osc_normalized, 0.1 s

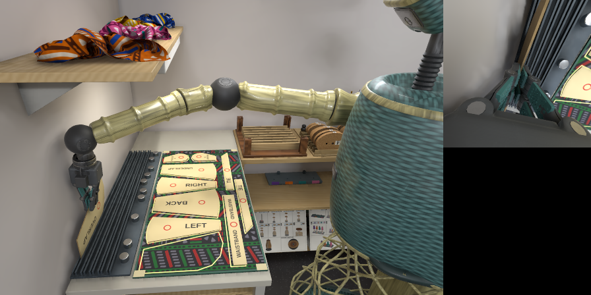R 952 180 907, 9 3 -100, -95 -31 -9, 2. Base. Camera 374 756 1490, 21 -86 -47, -97 -24 1

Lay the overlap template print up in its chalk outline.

[-0.008, -0.003, 0.035, -0.004, 0.010, -0.002, 1.00, 0.000, 0.000, 0.000]
